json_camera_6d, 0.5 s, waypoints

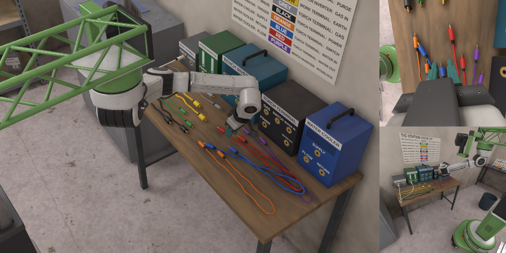R 166 23 1698, -23 50 84, 74 -47 48, 23. Base. Camera 2085, -2 -73 -68
{"arm": {"position": [0.166, 0.023, 1.698], "rotation": [-0.632, -0.728, 0.265, 0.741, -0.468, 0.482], "gripper": 0.023}, "base": [0.000, 0.000, 0.000]}

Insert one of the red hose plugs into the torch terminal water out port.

{"arm": {"position": [0.166, 0.023, 1.699], "rotation": [-0.632, -0.727, 0.266, 0.741, -0.468, 0.482], "gripper": 0.023}, "base": [-0.002, -0.008, 0.000]}
